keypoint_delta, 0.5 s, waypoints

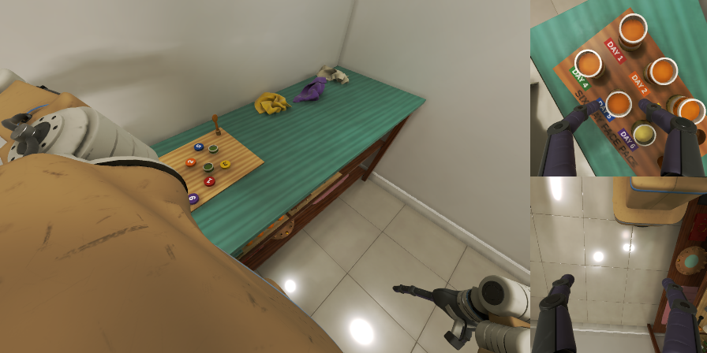R 427 620 35, 0 100 0, -67 0 74, 126, tips 0 -74 146, 0 74 147. L -687 522 221, -24 97 -7, -31 0 95, 56, tips 0 38 146, 0 -35 146. Base. Head 48 51. Camera 596, 0 78 63, 100 0 0

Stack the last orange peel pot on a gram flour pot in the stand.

R500500500500500500500500499 L570462551497500494521501494t500501500i500497500 B500500500 E500500
